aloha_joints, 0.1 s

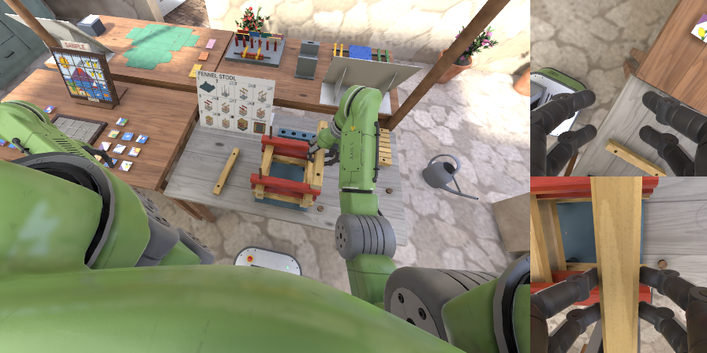R joints -8 -17 85 46 128 148 -138, 491 -101 325, 0 14 -99, -1 -99 -14, 27, tips 18 -20 146, 18 23 146, -18 23 146, -18 -20 145. L joints 65 -7 84 36 119 148 -98, 271 604 337, 0 1 -100, 89 46 0, 41, tips 19 28 146, 18 -29 147, -18 -29 146, -18 29 146. Torso joints 826. Base. Camera 94 15 911, 43 9 -90, 20 -98 0
[1.132, -0.127, 1.470, 0.636, 2.085, 2.586, -1.709, 0.33, 0.019, 0.028, 0.146, 0.018, -0.029, 0.147, -0.018, -0.029, 0.146, -0.018, 0.029, 0.146, -0.147, -0.296, 1.483, 0.809, 2.237, 2.586, -2.412, 0.22, 0.018, -0.020, 0.146, 0.018, 0.023, 0.146, -0.018, 0.023, 0.146, -0.018, -0.020, 0.145, 0.826, 0.000, 0.000, 0.000]

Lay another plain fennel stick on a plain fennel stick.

[1.132, -0.131, 1.473, 0.637, 2.084, 2.587, -1.710, 0.33, 0.019, 0.029, 0.146, 0.018, -0.029, 0.147, -0.018, -0.029, 0.146, -0.018, 0.028, 0.146, -0.146, -0.299, 1.460, 0.829, 2.254, 2.565, -2.398, 0.10, 0.018, 0.010, 0.130, 0.018, -0.021, 0.120, -0.018, -0.022, 0.119, -0.018, 0.020, 0.122, 0.826, 0.000, 0.000, 0.000]
